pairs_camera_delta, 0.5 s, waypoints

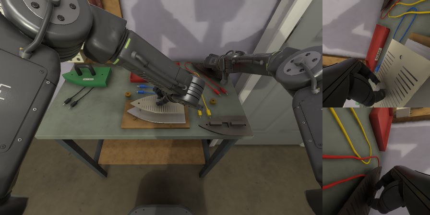R 254 -206 774, 34 -4 94, -87 -39 30, 5, tips 14 27 104, 14 52 105, 5 37 53, -9 36 47, -18 35 43. L -9 -26 566, -50 51 70, 0 81 -59, 4, tips 13 -27 104, 14 -51 105, 5 -38 53, -8 -35 47, -18 -35 43. Base. Head 0 52. Camera 523, 0 -61 -79

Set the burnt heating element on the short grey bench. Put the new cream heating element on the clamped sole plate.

R: position x=-2 y=+2 z=+1 rotation rx=-0.6 ry=+0.4 rz=-0.3 grip=-5 thumb thumb_x=+1 thumb_y=+13 thumb_z=-4 index index_x=+2 index_y=-14 index_z=-5 middle middle_x=+0 middle_y=+0 middle_z=+0 ring ring_x=+0 ring_y=+0 ring_z=+0 little little_x=+0 little_y=+0 little_z=+0 | L: position x=-1 y=+2 z=+2 grip=-4 thumb thumb_x=+1 thumb_y=-13 thumb_z=-4 index index_x=+2 index_y=+13 index_z=-4 middle middle_x=+0 middle_y=+0 middle_z=+0 ring ring_x=+0 ring_y=+1 ring_z=+1 little little_x=+0 little_y=+0 little_z=+0 | base forward=+0 left=+0 turn_left=+0.0 | head pan=-0.2 tilt=-0.1
